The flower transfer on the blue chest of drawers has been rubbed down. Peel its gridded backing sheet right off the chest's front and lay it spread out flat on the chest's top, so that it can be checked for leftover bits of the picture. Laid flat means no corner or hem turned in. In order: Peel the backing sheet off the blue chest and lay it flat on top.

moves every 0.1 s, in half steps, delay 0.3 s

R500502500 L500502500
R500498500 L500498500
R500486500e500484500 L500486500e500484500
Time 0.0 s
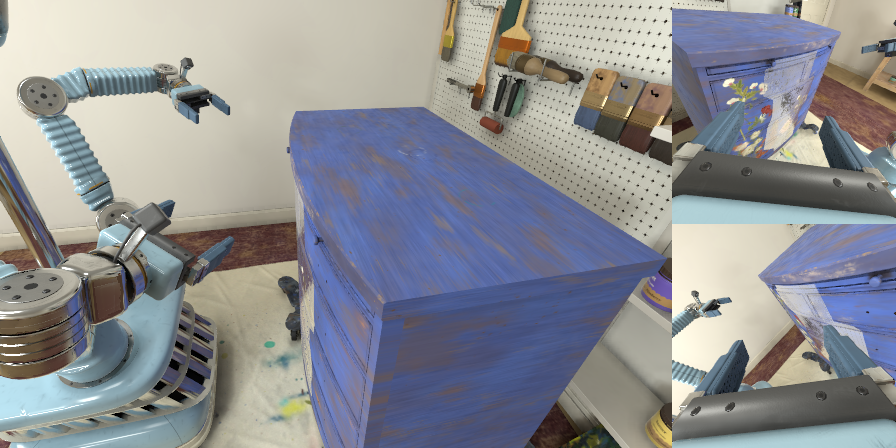C533 R454573358525520595587539469094e364564326 L418573499575528440438502422094e318562476

R498472500e500466500 L498472500e500466500
R498458500e500454500 L498458500e500454500
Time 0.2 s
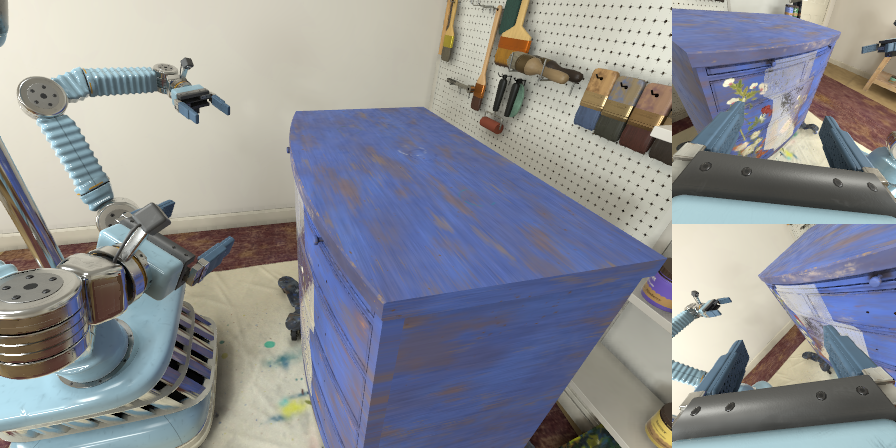C533 R455573358525520595587539469094e364564326 L418573499575528440438502422094e318562476

R500448500e502454500 L500448500e502454500
R500448502e502456500 L500448500e502454500
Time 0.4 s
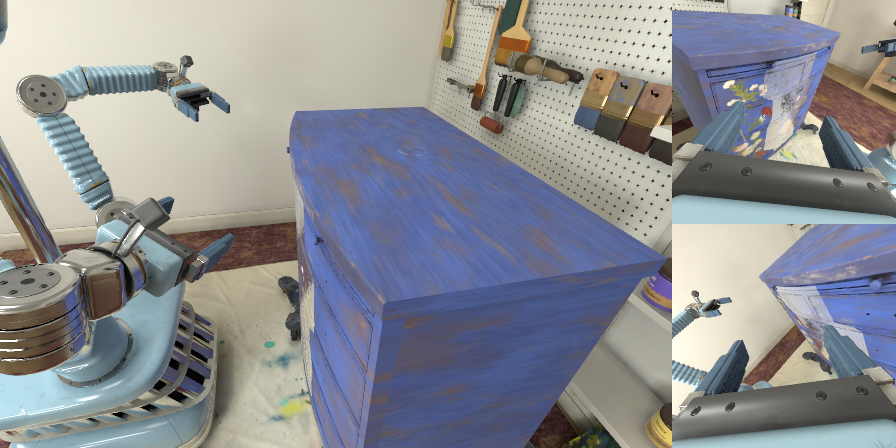C533 R454569358525520595587539469094e364561326 L418569499575528440438502422094e318559476

R500452502e502456500 L500452500e502456500
R500458500e500456500 L500460500e502456500
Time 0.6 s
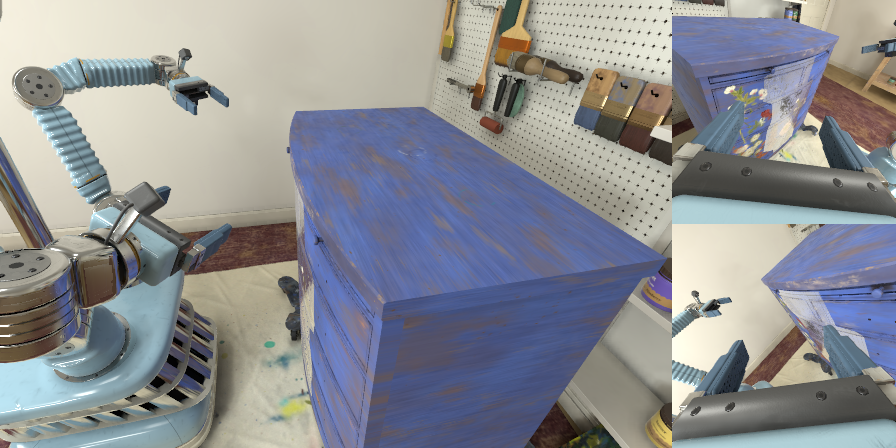C533 R454564358525520595587539469094e364556326 L418564499575528440438502422094e318554476

R500460498e502456500 L500460500e500456500
R500462500e500456500 L500460500e500456500
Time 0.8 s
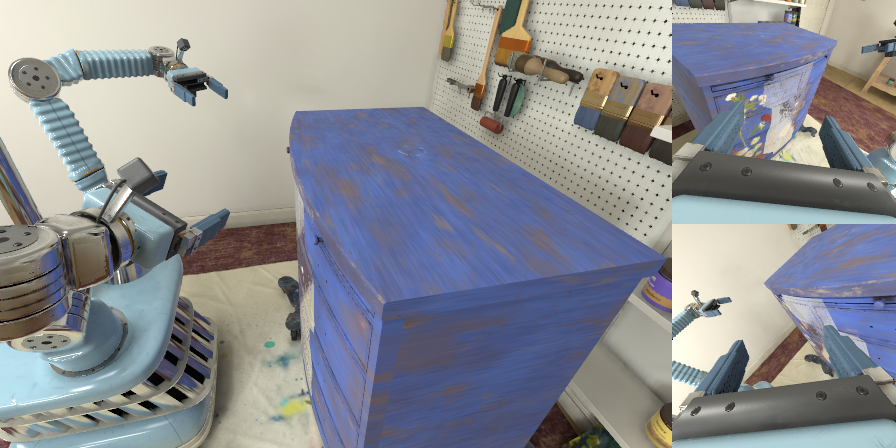C533 R454558358525520595587539469094e364551326 L418559499575528440438502422094e318550476

R498460500e500456500 L498460500e500456500
R498460500e500456500 L498460500e500456500
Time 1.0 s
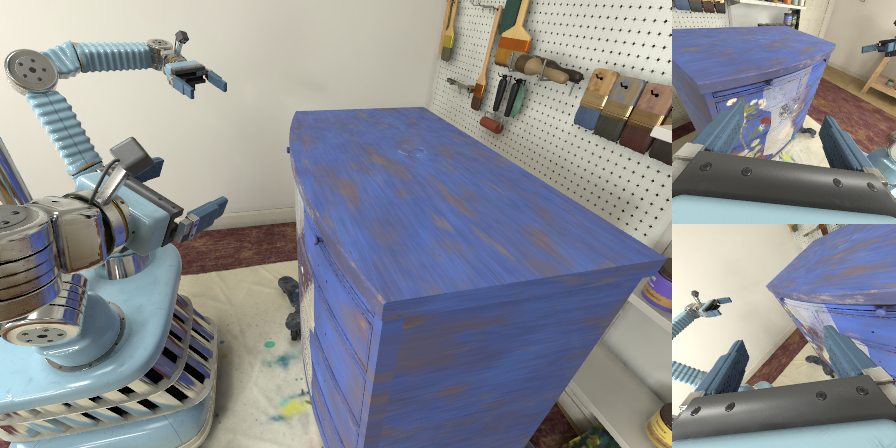C533 R454554358525520595587539469094e364547326 L418554499575528440438502422094e318545476

R500468500e500456500 L498468500e500456500
R500480500e500464500 L500480500e500464500
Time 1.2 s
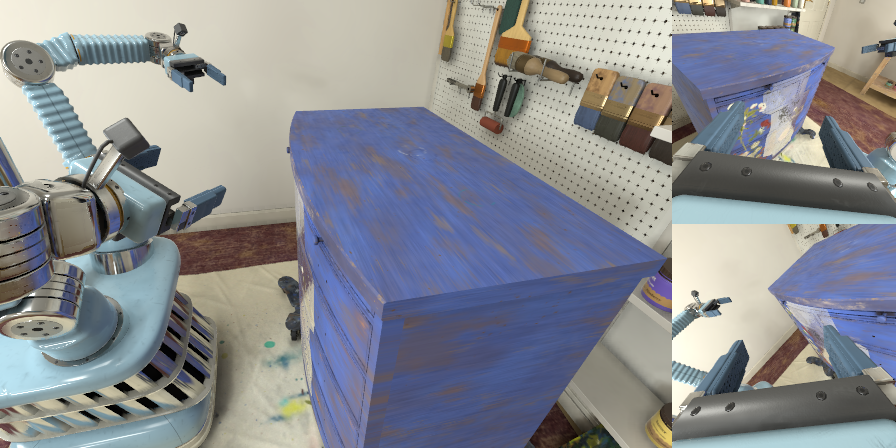C533 R454549358525520595587539469094e364542326 L418550499575528440438502422094e318540476

hold
hold
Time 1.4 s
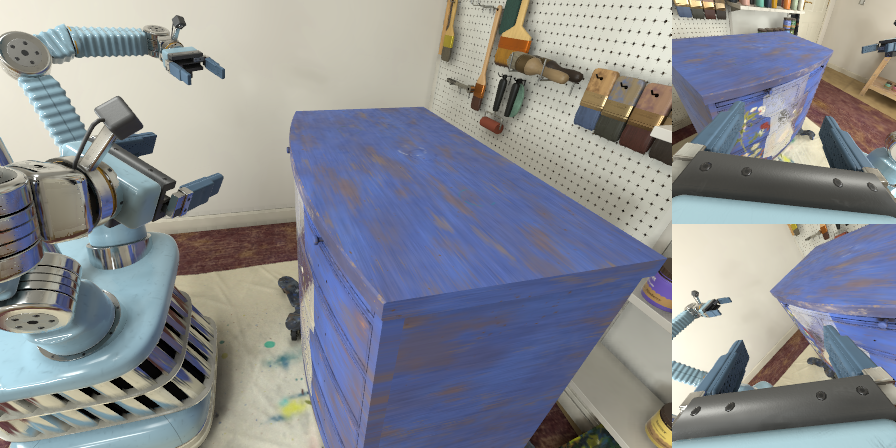C533 R454546358525520595587539469094e363538326 L418546499575528440438502422094e318536476

hold
hold
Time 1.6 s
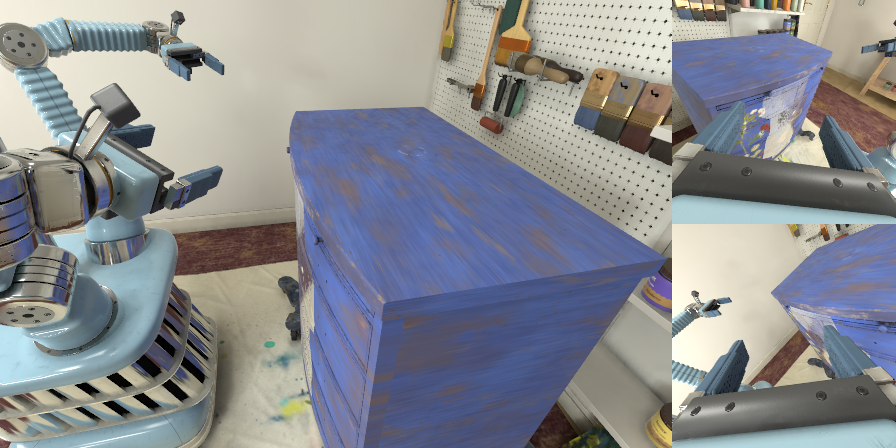C533 R454545358525520595587539469094e363535326 L418545499575528440438502422094e318533476

hold
R505514503496504499500 L508504489500496500500
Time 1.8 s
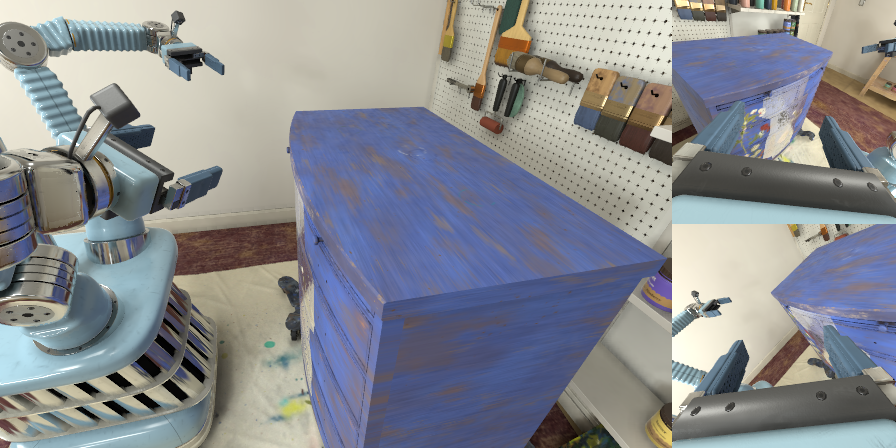C533 R454545358525520595587539469094e363536326 L418545499575528440438502422094e318534476

R511530504490510498496 L519508477500492500496
R519550506481516494500 L530510461498486500500
R526562505475522493493 L541512449498480500500
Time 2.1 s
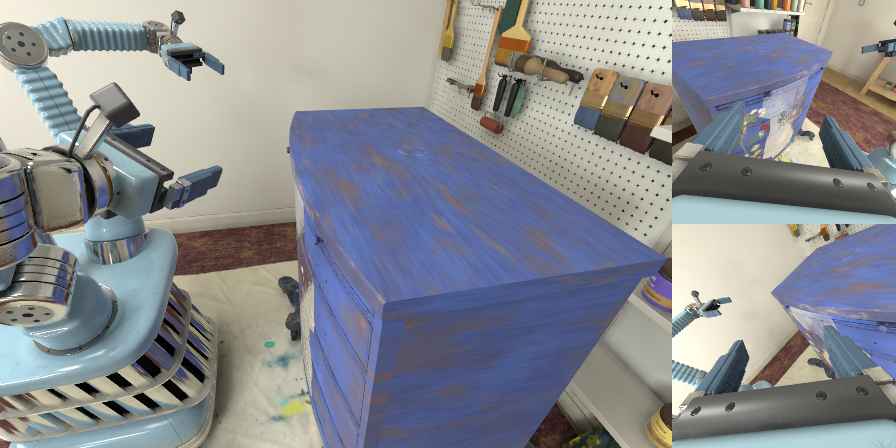C533 R455545358525520595587539468094e363536326 L418545499576528441438502422094e318534476

R529570506473524493500 L546514442500476500497
R531572506473526493500 L547516440500476498494
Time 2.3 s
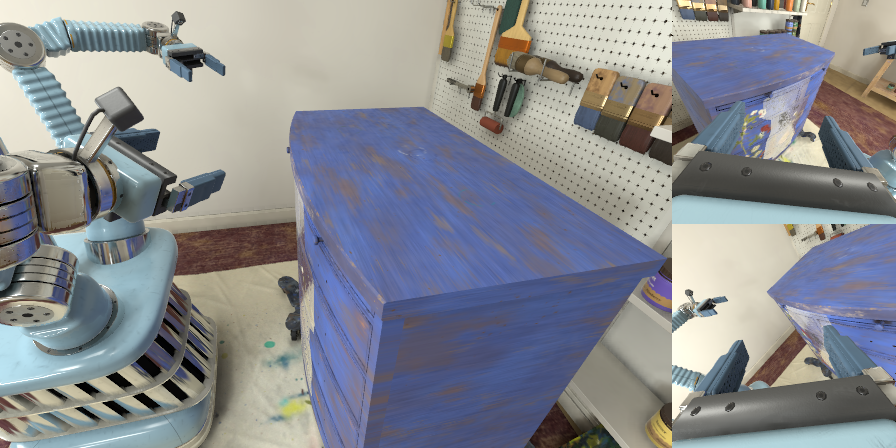C533 R456549358529524592585537463090e361536326 L420546496578528443441501420090e316534474

R531574506471526492500 L547516440498476498500
R529578506471526492494 L549516438498476500497
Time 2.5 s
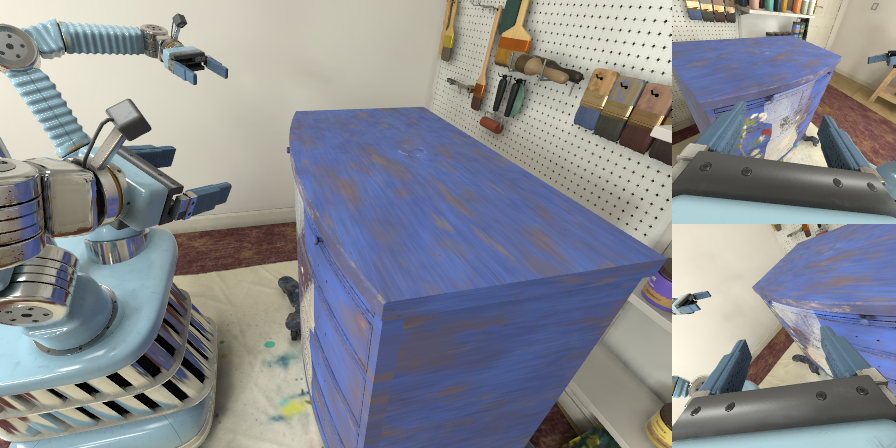C533 R459555359538532587583530453087e359536327 L425547490582527449447501415087e313535470

R531584506471526492500 L552518435498476500500
R531592506473526493500 L552522433498476500500
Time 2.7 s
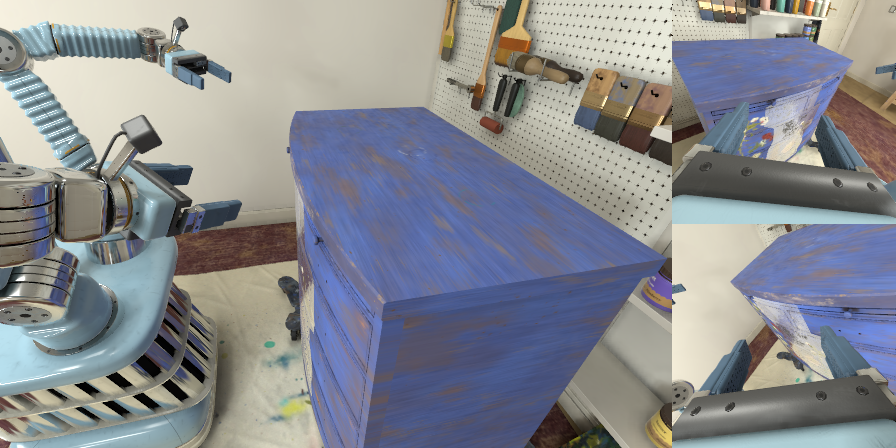C533 R462563360546539580579523443087e357536327 L430548484586527456454501411084e311536467

R532602504478520496500 L550526432500480500500
R528610503484516497496 L547528436500482502496
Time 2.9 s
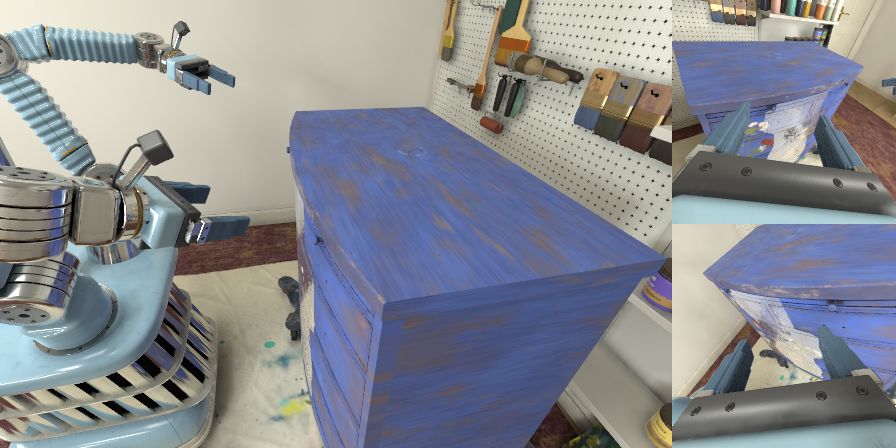C533 R466571360554545571574514434081e355536328 L435550477589527463462500408081e311536464

R526614505490510498500 L543532439500486502500
R522614504494506499500 L538534444500490502500
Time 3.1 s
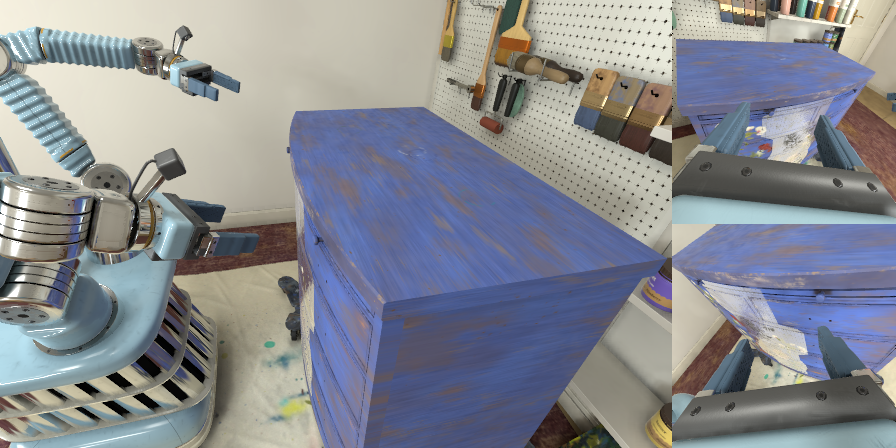C533 R469580361561550561568506427081e356535329 L441552470592527471470500405081e311535463

R522616504 L537534448502492502500e531488500
R519616506498500500497 L536534450502494502497
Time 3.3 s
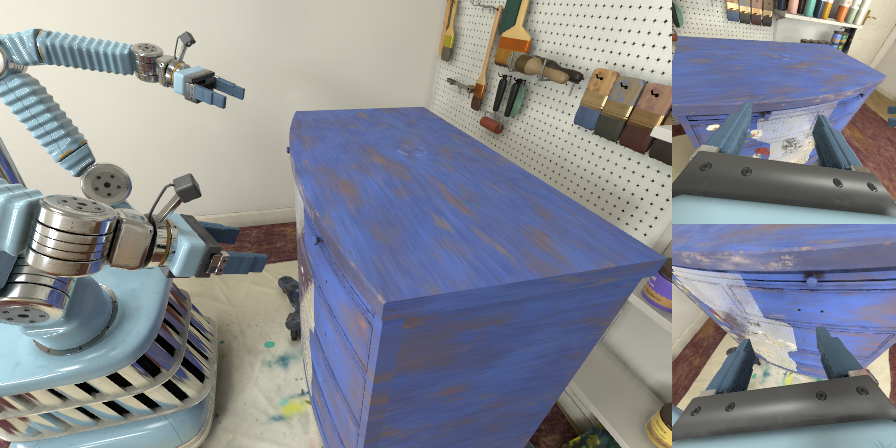C533 R472592362564552556565502424077e361535328 L446555464593528476476500403077e313535463

R519616508 L534536450499494504500
R519614508 L534536452499494504500
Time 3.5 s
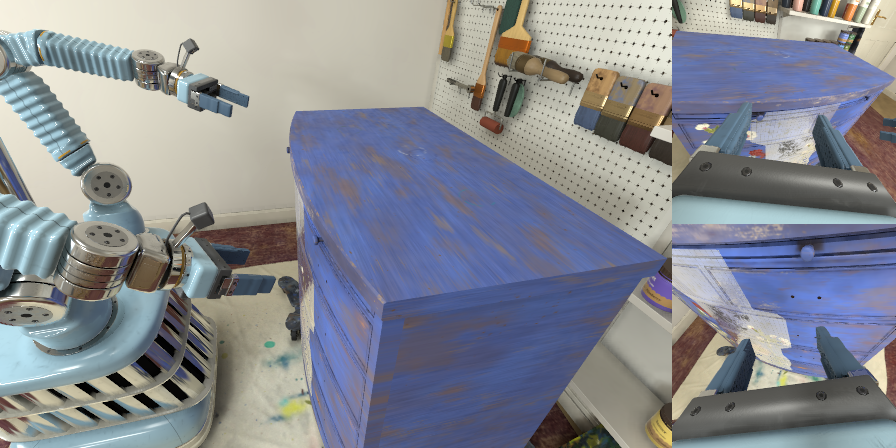C533 R474603362565553554563501423077e369535326 L449558458594529480479500402077e316533465

R519616506 L534536452502494502500
R519616506500502498497 L534540454502494502497
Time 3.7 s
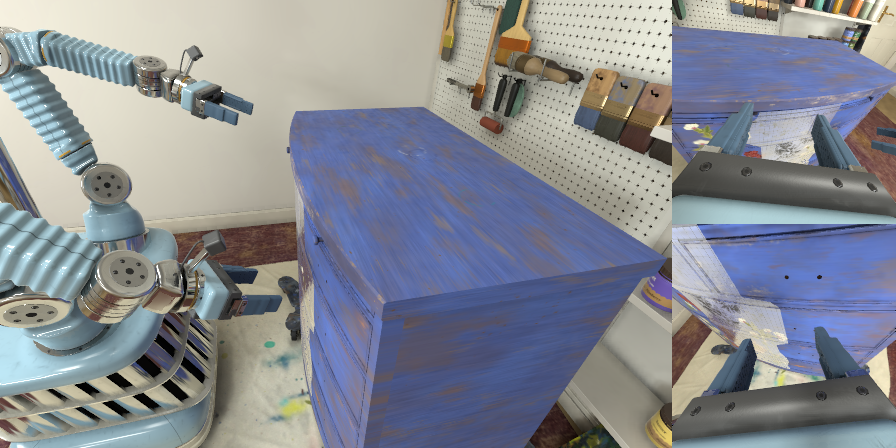C533 R476615363565553554564501423074e380534329 L453561453594530482481500402074e321532468

R516612509 L532542453500494502500
R514612513501504496500e634556553 L529542455500492502500
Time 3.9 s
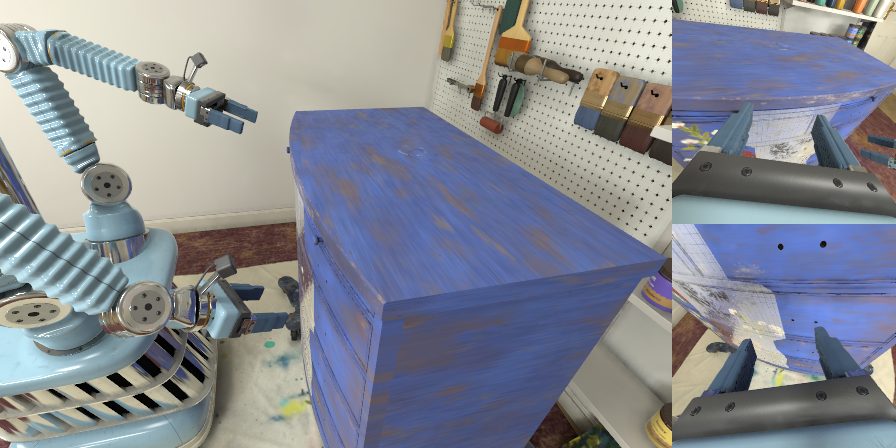C533 R478626363565553554564500423074e395535335 L457564448594532484484500401074e327530472

R510610520504506493500 L527540456500490500500
R507610526504508491500 L525536454501490496500
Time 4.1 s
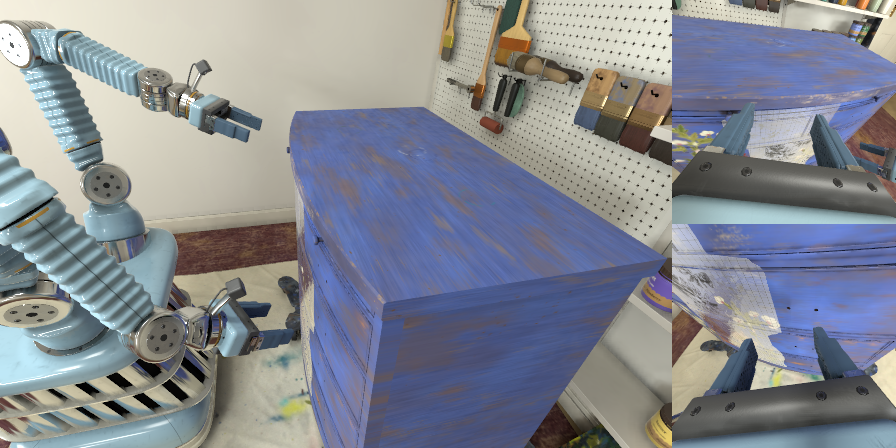C533 R480638364566552554563500423071e411539341 L460567442594532487486500401071e335529477

R502610533506510491500 L523536454499488494500e633526561
R499606536506510489497 L521534455499488494497
